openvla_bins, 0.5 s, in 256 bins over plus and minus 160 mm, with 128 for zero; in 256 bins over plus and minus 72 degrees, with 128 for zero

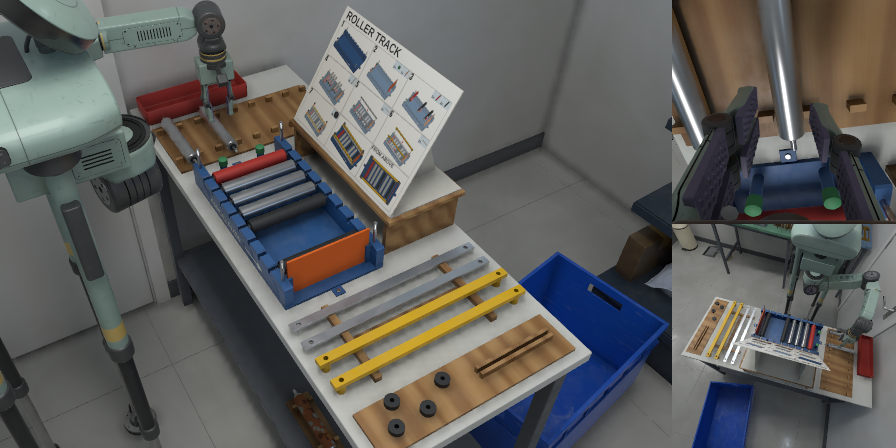R -297 -292 1728, -2 73 68, 92 -26 29, 40. Base. Camera 1076, 1 -73 -68

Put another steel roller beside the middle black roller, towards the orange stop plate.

116 132 160 128 119 119 85 128 128 128
